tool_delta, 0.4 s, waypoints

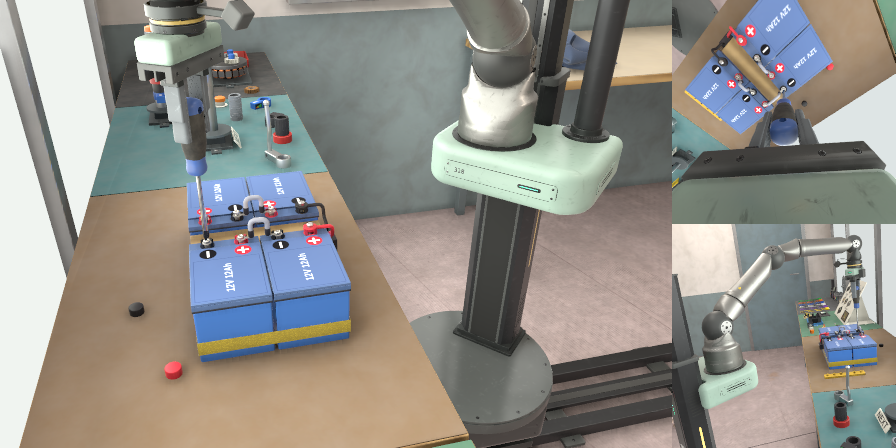R -185 264 706, 0 100 0, -37 0 -93, 31. Camera 1312, 0 50 87, 100 1 0

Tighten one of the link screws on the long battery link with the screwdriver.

R500499507500500495470
